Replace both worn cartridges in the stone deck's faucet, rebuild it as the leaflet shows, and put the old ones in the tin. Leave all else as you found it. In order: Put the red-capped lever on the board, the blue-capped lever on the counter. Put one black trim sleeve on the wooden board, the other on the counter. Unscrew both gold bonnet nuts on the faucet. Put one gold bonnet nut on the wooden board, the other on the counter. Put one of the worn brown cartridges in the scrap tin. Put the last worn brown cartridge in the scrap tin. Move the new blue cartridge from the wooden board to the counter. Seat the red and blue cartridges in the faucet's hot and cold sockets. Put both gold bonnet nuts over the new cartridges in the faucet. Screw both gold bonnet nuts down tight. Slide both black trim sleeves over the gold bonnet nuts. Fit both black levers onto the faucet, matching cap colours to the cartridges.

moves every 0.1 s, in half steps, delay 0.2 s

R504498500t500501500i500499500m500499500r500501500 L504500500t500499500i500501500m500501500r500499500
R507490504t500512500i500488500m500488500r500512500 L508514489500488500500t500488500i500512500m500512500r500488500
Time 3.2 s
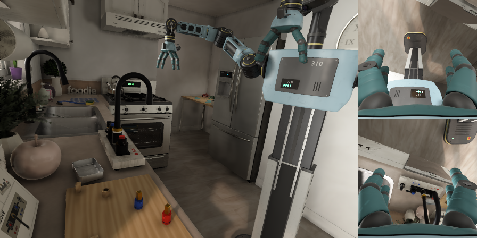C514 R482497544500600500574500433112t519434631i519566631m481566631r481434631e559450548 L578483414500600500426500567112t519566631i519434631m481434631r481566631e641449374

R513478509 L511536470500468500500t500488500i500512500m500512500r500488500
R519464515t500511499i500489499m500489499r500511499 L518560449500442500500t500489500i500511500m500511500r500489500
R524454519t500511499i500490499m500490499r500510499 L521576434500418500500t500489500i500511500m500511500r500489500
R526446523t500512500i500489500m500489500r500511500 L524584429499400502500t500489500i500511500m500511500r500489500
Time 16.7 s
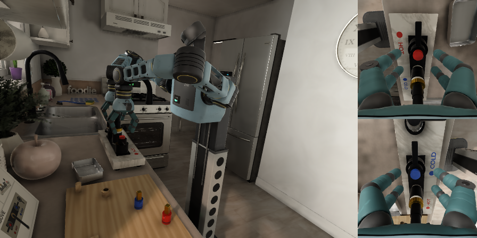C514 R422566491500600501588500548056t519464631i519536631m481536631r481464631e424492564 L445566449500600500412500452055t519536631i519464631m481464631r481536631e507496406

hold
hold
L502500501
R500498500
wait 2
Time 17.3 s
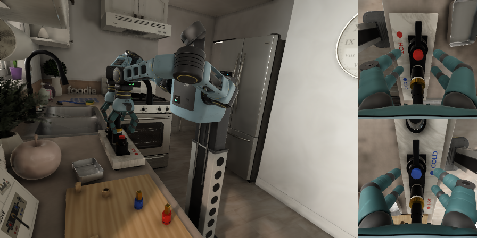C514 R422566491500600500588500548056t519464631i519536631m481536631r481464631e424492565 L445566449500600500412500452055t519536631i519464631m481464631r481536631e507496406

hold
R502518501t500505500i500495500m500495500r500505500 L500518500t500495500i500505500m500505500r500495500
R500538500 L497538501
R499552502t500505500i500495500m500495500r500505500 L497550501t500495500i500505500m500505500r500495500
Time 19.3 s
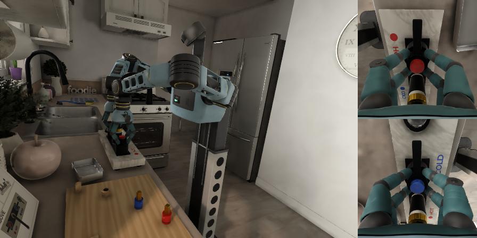C514 R421578491500600500588500548014t519485630i519515630m481516630r481484631e422496562 L444578449500600500412500452023t519519631i519480631m481485631r481514632e504501406

R504486502m500479490 L504484500t500486495i500522491m500519491r500482492
R504476502 L505470498t500489496i500519493m500515494r500486494
R499468502 L509460491t499487495i500522491m500515493r500486493
R489462503 L525466466t499489496i500520492m500512495r500488495
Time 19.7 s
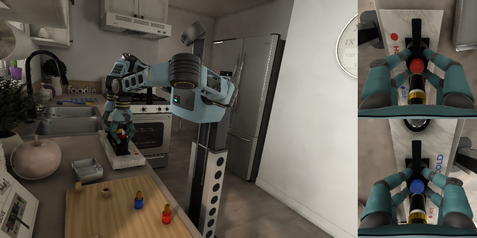C514 R421577491500600500588500548012t519486630i519514630m481515630r481484630e422496563 L444576449500600500412500452019t519517631i519481631m481489629r481510630e504501406

R472462506 L543482439t499487495i500522491m500514494r500486494
R449482507 L556506414t499485494i500525489m500516492r500484492
R427508509 L564522405i500526488m500517491r500483491e579510449
R417530512e491520495 L567532399i500525489m500516492e584514452
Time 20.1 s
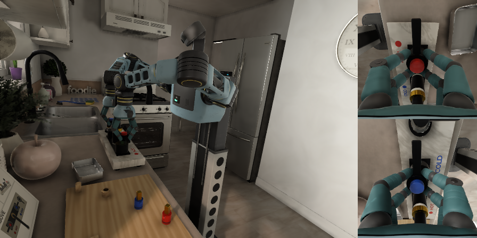C514 R418571491500600500588500548012t519486630i519514630m481515630r481484630e423495565 L449572442499600500412499452019t519517631i519481631m481490630r481510630e510499402

R411542514 L568534400r500486493
R413546515 L568534400
R413548515e484546487 L568534400
R416552514e485548485 L568534400
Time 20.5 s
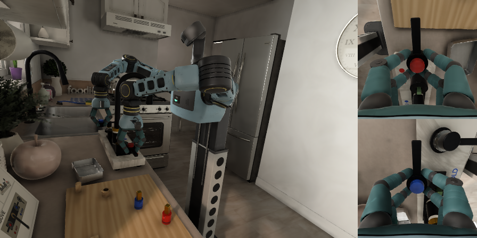C514 R403576493501600500588499548012t519486630i519514630m481515630r481484630e421498565 L460577425499600501412500452019t520517631i519481631m481491629r481508629e525501393

R420558514e485550481 L568534400m501514494
R432564514e488544476 L565538403
R445566510e490540472 L561544410
R467560507 L547552432e544542494
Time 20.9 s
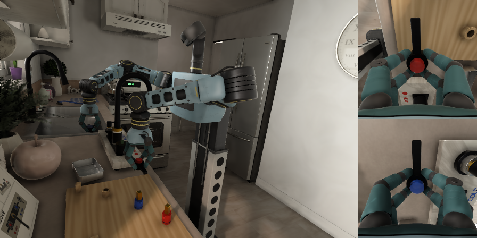C514 R388586496501600500588499548012t519486630i519514630m481515630r481484630e419506562 L471584407499600501412500452019t520517631i519481631m481491629r481508629e541507388

R485552503 L532556456i501525488m501514493r501487494e522534496
R496540503 L517550480
R499528502 L508534493
R501514503 L503518499
